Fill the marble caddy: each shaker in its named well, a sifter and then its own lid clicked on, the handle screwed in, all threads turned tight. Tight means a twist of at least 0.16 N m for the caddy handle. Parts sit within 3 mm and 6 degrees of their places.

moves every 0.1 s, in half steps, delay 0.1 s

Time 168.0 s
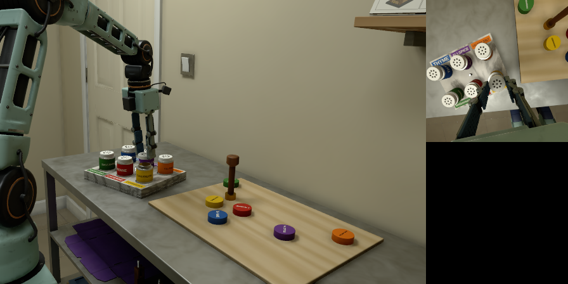C514 R454581522507600507575500434042e417485439

R500500500
hold
R500502500
R501512502501500497500
R502524503500500496500
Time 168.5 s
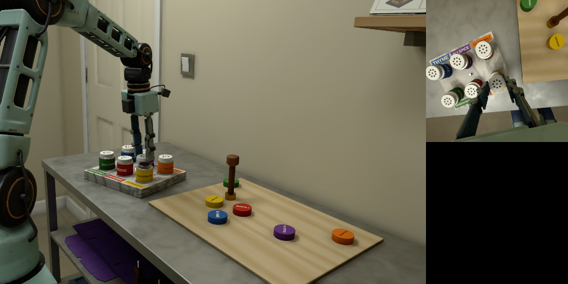C514 R454582522507599508575500434042e417485440

R501526502
R500522500
R499520498
R500520500
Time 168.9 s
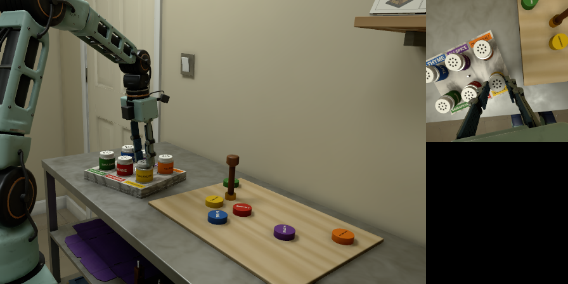C514 R454587523508599508575499434042e417486441

R500526500
R499532498500500500500
R501532497
hold
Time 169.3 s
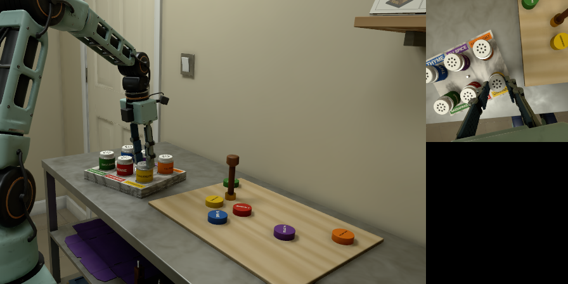C514 R454588523509599510575500434042e417486441

hold
hold
R499514498
R499504498496500500519
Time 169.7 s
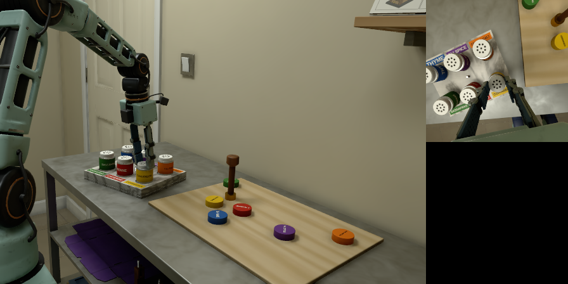C514 R454588523509599510575500434042e417486441

R501502497
hold
hold
R500494500
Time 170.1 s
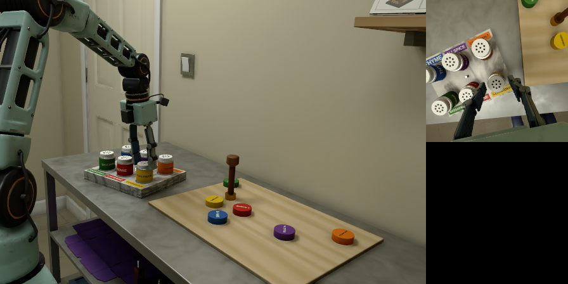C514 R454588522509599508575499434061e417486441

R502478499
R507462493
R522466479500502500500
R540478466
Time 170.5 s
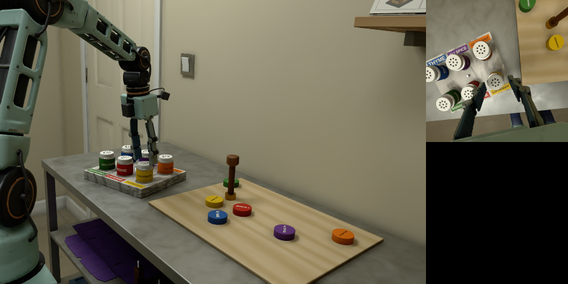C514 R457582520509599508575499434061e417485438

R557490451500504500500
R570498438500506500500
R576502432502506499500
R576508432502508499500
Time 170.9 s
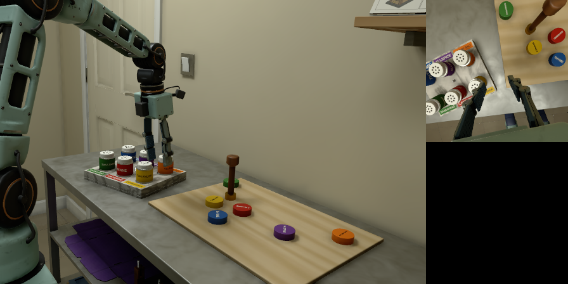C514 R471581508509599509572499431061e419483432

R576510429500508500500
R577512431500508500500
R577514431502508499500
R576516432501508497500
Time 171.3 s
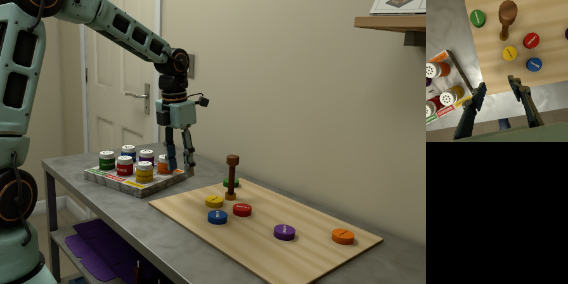C514 R488584493510599509568500427061e423482428

R576520432499508498500
R574524433499508498500
R570530438502506499500
R562534445502506499500
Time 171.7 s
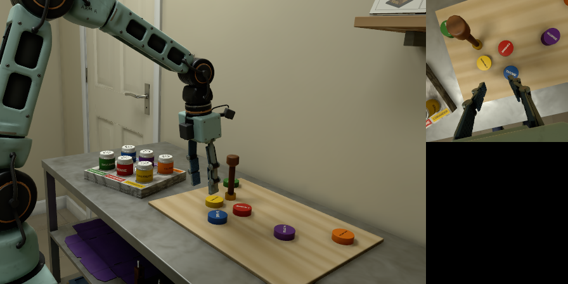C514 R504589478511599509564500423061e428484429

R543538464
R520536483499502498500
R506524494
R502506499
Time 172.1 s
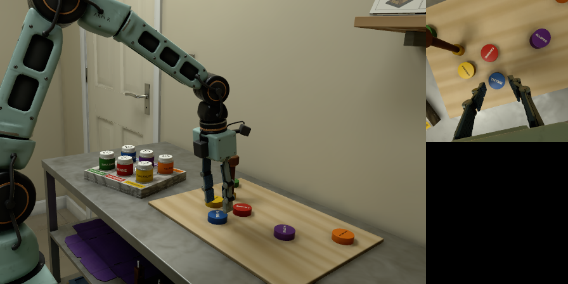C514 R510596473511599509562500422061e433485431

hold
hold
R498522501
R497540502498500501500e508508521
